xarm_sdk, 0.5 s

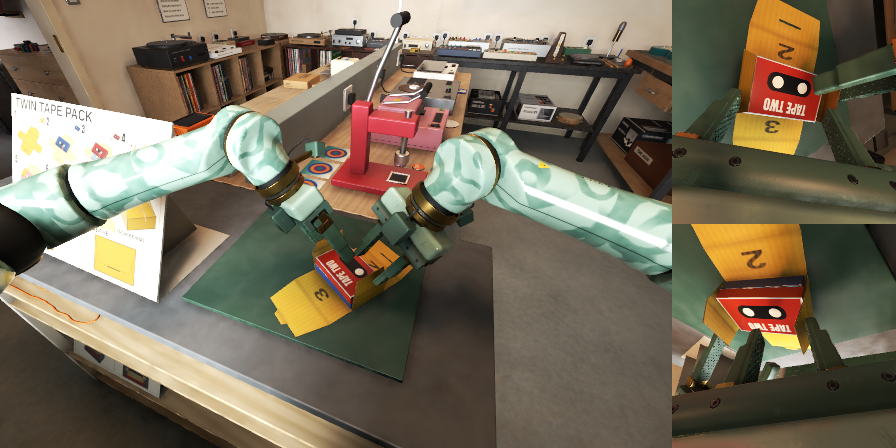R 523 21 81, -4 50 -86, -68 -65 -35, 45. L 543 94 91, 6 -51 -86, -67 -66 34, 89. Base. Camera 194 16 425, 76 15 -63, 19 -98 0
right.set_servo_cartesian([522.5, 20.5, 81.4, -158.2, 21.8, -38.1])
right.set_gripper_position(352)
left.set_servo_cartesian([543.0, 94.1, 90.7, 158.1, -22.3, -36.6])
left.set_gripper_position(685)
base.move(0.0, 0.0, 0.0)

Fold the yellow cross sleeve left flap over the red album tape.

right.set_servo_cartesian([535.4, 30.5, 70.6, -169.7, 24.4, -42.2])
left.set_servo_cartesian([529.3, 81.3, 77.4, 169.1, -24.6, -40.7])
